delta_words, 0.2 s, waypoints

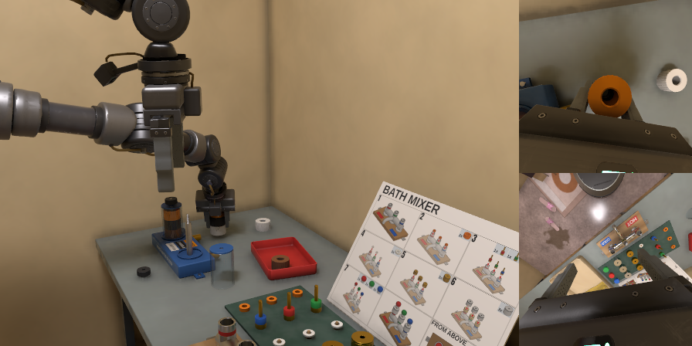R -125 196 717, 0 100 0, -3 0 100, 110. L -137 580 1508, -1 89 45, 100 0 3, 45. Base. Camera 623, -1 27 96, 100 2 0

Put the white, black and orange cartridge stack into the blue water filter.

R near 1 L up 8 close 7 B500500500
